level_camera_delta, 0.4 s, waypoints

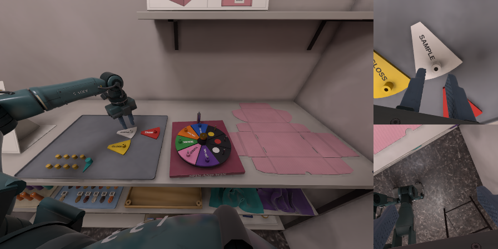R 471 246 118, 0 100 0, 96 0 -27, 110. L -281 385 460, 0 100 0, 62 0 78, 29. Base. Head 16 40. Camera 1298, 0 64 77, 100 0 0

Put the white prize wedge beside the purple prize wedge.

R500500500 L500539501500500500500 B500500500
